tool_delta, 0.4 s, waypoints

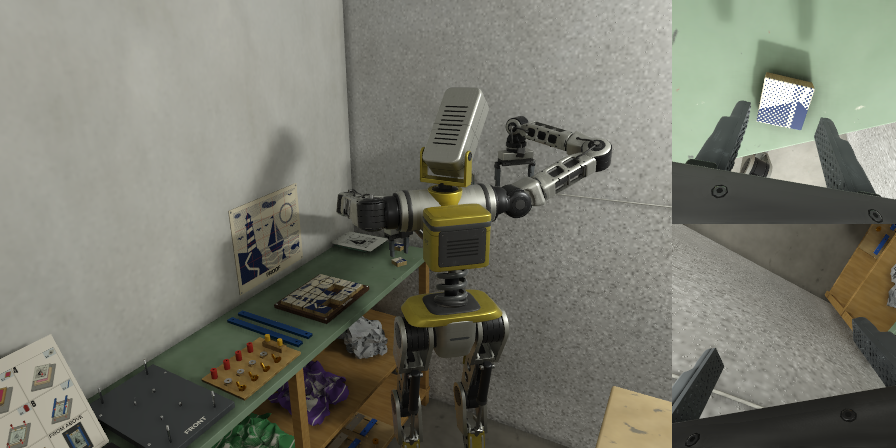R 612 550 1814, 0 100 0, -99 0 -11, 110. L 210 865 1969, 0 100 0, 89 0 46, 56. Base. Camera 920, -2 35 94, 100 6 0

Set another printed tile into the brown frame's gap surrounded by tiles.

R500500500 L502499527500501500500 B500500500
